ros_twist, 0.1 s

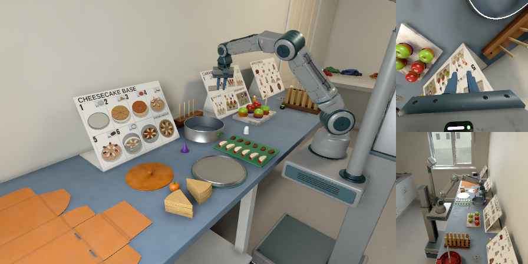R 670 39 196, 21 -18 -96, 64 76 -1, 22. Base. Camera -162 1148 544, 61 -68 -42, -73 -68 3

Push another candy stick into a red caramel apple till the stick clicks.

twist: {linear: {x: 0.122, y: 0.191, z: -0.003}, angular: {x: 0.00, y: 0.00, z: 0.00}}
gripper: {position: 0.022}
cmd_vel: {linear: {x: 0.000, y: 0.000}, angular: {z: 0.00}}
